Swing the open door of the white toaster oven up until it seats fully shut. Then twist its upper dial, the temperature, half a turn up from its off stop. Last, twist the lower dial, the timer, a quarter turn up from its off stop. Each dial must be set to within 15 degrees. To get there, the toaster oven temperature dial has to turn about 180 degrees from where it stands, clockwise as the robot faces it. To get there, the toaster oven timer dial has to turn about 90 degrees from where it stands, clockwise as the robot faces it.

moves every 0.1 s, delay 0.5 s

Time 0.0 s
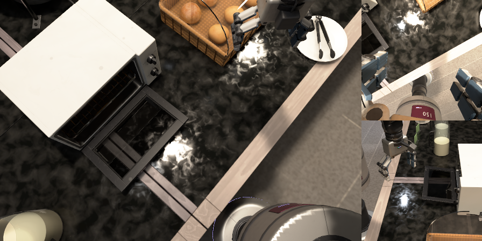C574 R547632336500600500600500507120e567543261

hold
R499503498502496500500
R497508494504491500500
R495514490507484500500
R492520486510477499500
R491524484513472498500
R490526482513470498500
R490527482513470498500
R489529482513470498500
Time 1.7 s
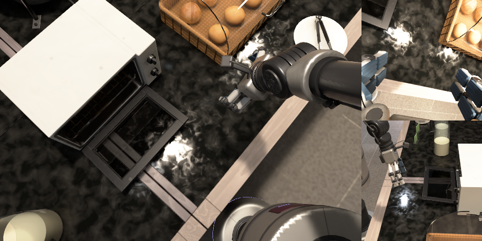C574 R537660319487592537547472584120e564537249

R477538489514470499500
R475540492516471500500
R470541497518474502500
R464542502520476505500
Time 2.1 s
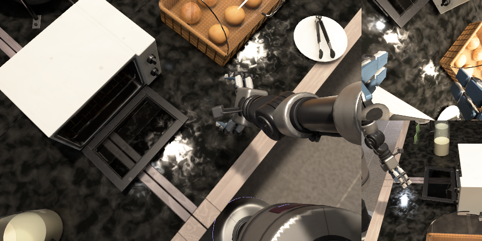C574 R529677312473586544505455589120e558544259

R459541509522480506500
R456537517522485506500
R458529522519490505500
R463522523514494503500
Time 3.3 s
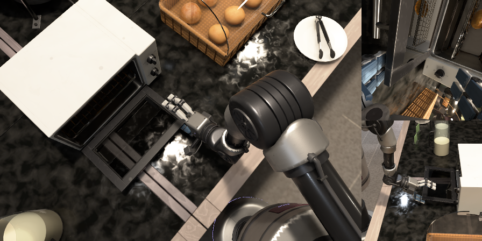C574 R492713320435550557462413533120e534599283

R499480501502500502500
R498477501503500503500
R496471503503500504500
R494466504504500504500
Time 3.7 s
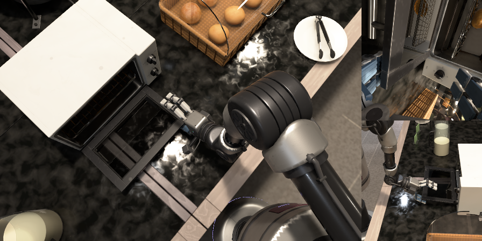C574 R491712320435550557462413533120e534598282

R491460508505500505500
R487457511505500506500
R483457515505500507500
R480460518506500507500
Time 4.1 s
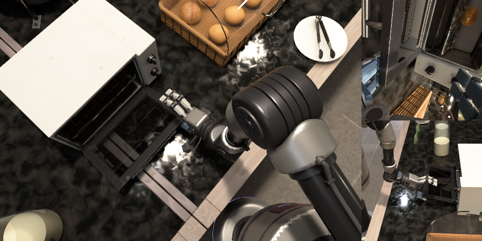C574 R491702321433545559466411530120e535591281

R477464521506500506500
R474468524506500506500
R474475523506500506500
R476481522505500506500
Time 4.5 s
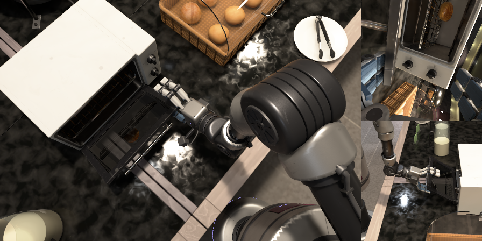C574 R485685325430535562474406523120e536580278

R479487519504500505500
R482491517503500504500
R485494513503500503500
R487496511503500502500
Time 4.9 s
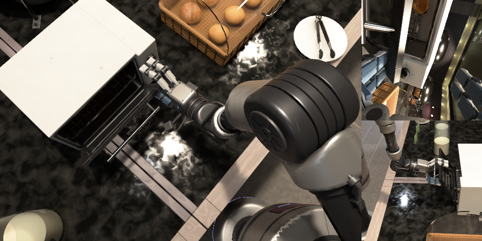C574 R475671335427523564482403515120e535577275

R489498509502500502500
R491499508501500502500
R493499507501500502500
R495499505501500501500
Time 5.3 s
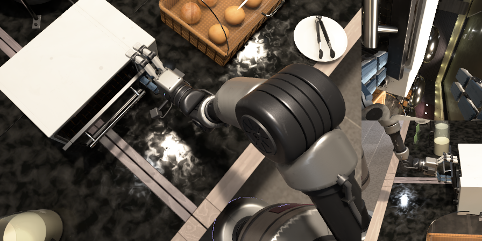C574 R467667342426516565488401510120e533580275

R497500503
R499500501
hold
hold
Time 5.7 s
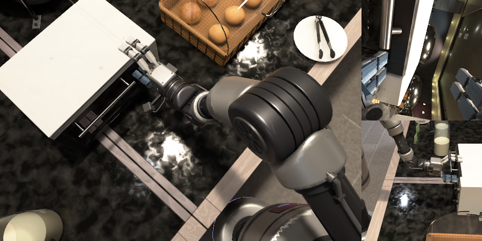C574 R462666345425512565491401508120e531584276

R509501494500500500497
R518504487501500500460
R529511484504500499460
R535519486508500498460
R534528494511499498460
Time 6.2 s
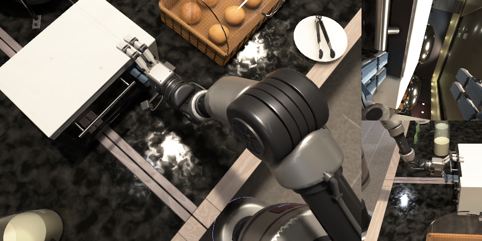C574 R462666346425512565491401508120e531584276

R531534503513499497460
R522536513512499497460
R511532519509500498465
R500524521
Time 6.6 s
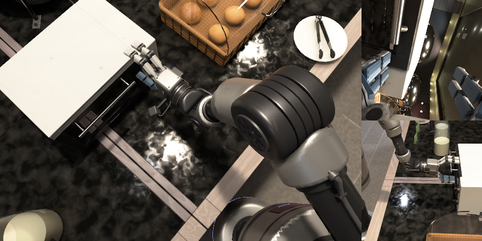C574 R471669341425510566490401504105e534586279

R492514520
R489507517
R490504512
R494501506
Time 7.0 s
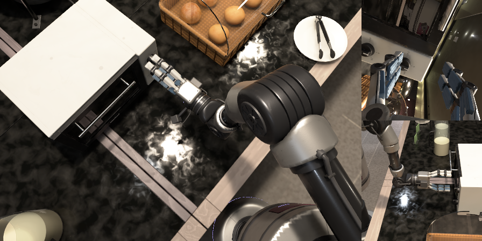C574 R482683344425501566487402486068e539604286

R497500501
R499499500500500500500
R500500500500500500471
R500500500
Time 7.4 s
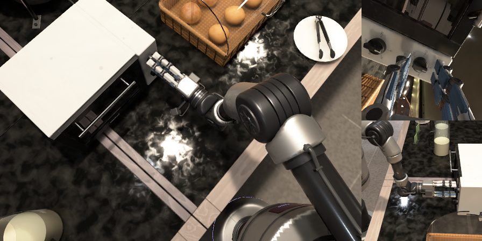C574 R479688352425500566486402484047e539611287

hold
hold
hold
hold
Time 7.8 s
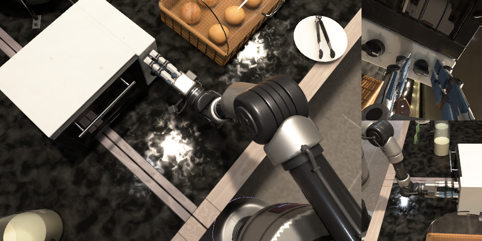C574 R477688353425500566486402484047e539611287

hold
hold
hold
hold
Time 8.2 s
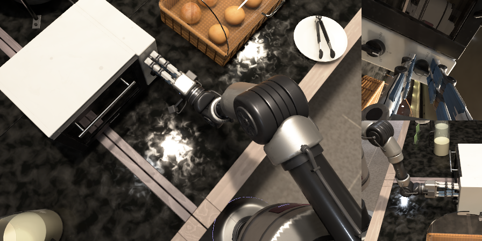C574 R477689353425500566486402485029e538611287

hold
hold
R500498500
hold
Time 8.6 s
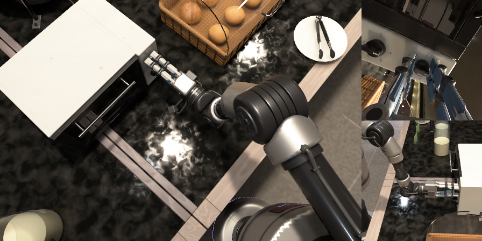C574 R477689353425500566486402485029e538611287

hold
R500498500491500509500
R500498500480500519500
R500498500470500527500
R500498500464500533500
R500498500462500535500
R500498499462500535500
R500498499461500536500
R500499499462500536500
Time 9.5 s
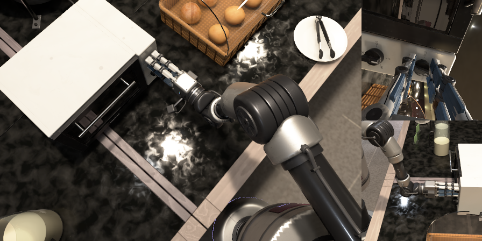C574 R477689353425500566509401511029e539611287

R500499499461500536500
R499499499462500535500
R499499499462500535500
R499499499461500536500
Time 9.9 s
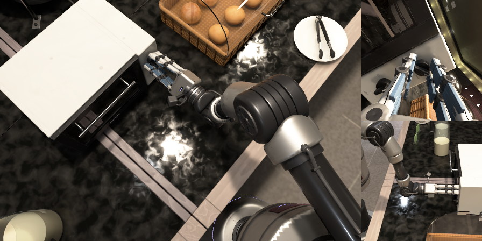C574 R478688353425501566552439560029e539610287

R499499499461500536500
R499499499462500535500
R499499499462500535500
R499499499462500534500
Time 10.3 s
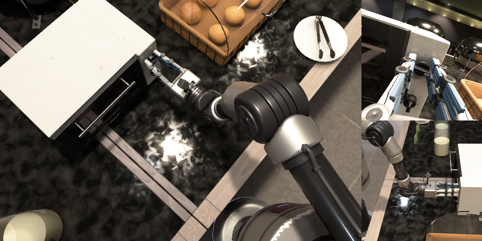C574 R478688353425501566565512575029e539610287

R499498499468500529500
R499498498476500522500
R499498498487500513500
R499498498495500505518
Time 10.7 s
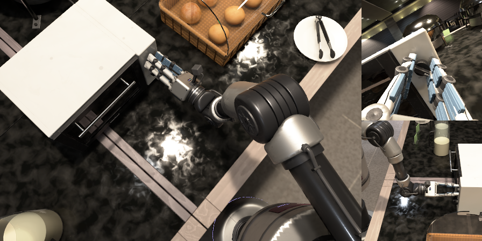C574 R478689353425500566541578547029e539611287

hold
R499499499
hold
hold
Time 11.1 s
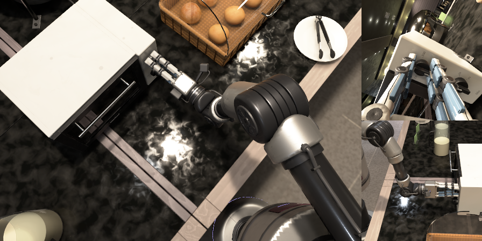C574 R478689353425500566512598514029e539611287

hold
hold
hold
hold
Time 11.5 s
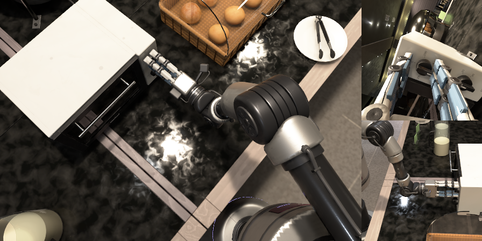C574 R477688353425500566511598513047e538610287

hold
hold
R501501500
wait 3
R506501494
R513504488
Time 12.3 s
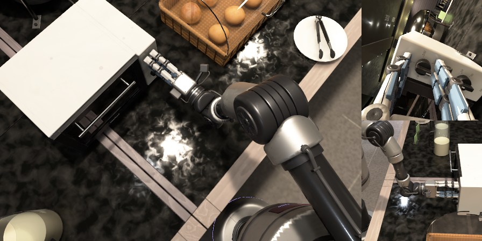C574 R477688353425500566512598513047e539611287

R519513483501500498500
R520523482504500497500
R514534487506500496500
R505539496506500495500
R495535505505500495500
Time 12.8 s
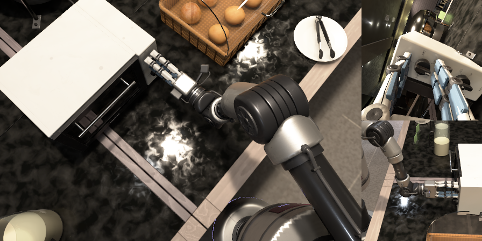C574 R479689351425500566512598513047e539610287

R488527511503500497500
R485518513
R485511513500500499500
R487505512
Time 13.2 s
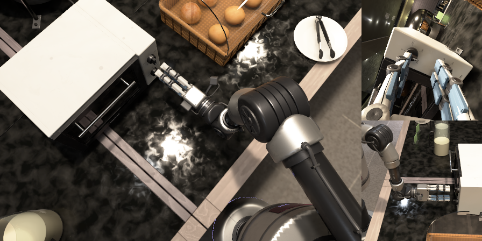C574 R486700345425500566516597519047e542622288

R490502510
R494500505
hold
hold
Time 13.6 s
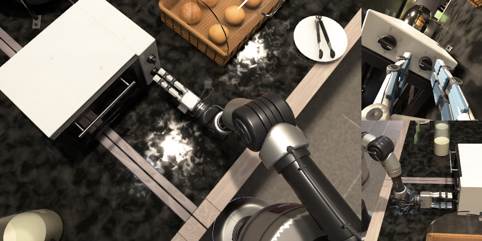C574 R481710349425499566520595523047e541633286

R500500500500500500471
hold
hold
hold
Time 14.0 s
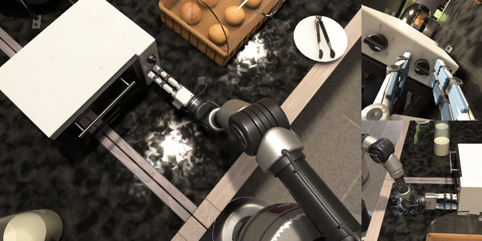C574 R478711353425500566520595523047e540634285

hold
hold
hold
hold
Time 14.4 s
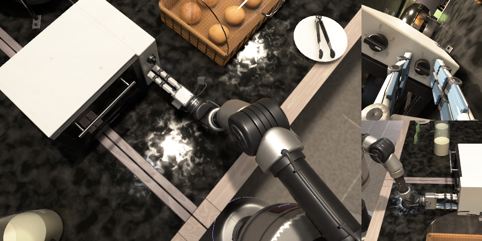C574 R478711353425500566520595523038e540634285

hold
hold
hold
hold
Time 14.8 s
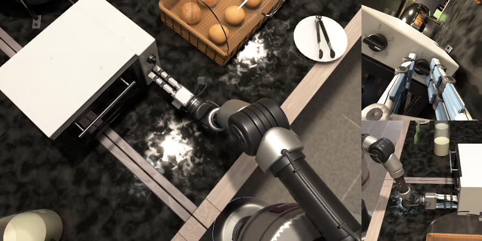C574 R478712353425500566520595523029e540634285

R500498500
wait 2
R499498500491500509500
R499498500480500518500
R499498500472500526500
R499498500466500532500
R499499500463500534500
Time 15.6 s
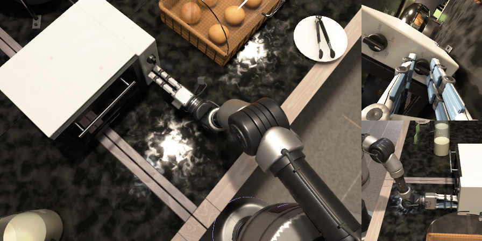C574 R478711353425500566521595523029e540634285

R499499500462500535500
R499499500462500535500
R499499500463500534500
R499499500469500529500
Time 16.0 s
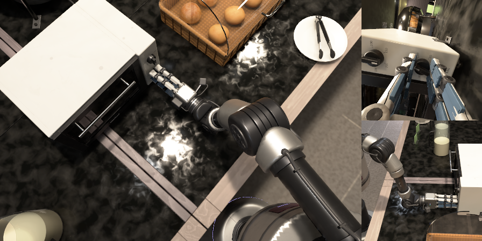C574 R478711353425500566487598484029e540634285

R499499500477500522500
R499499500487500513500
R499499500496500505518
hold
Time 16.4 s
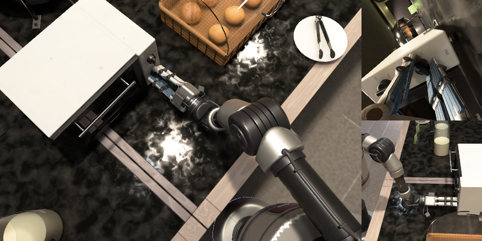C574 R478711353425501566446557438029e540634285

hold
hold
hold
hold
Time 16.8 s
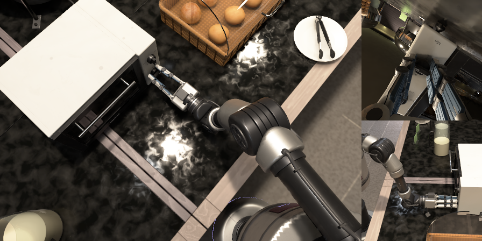C574 R478711353425500566437530428030e540634285

hold
hold
hold
hold
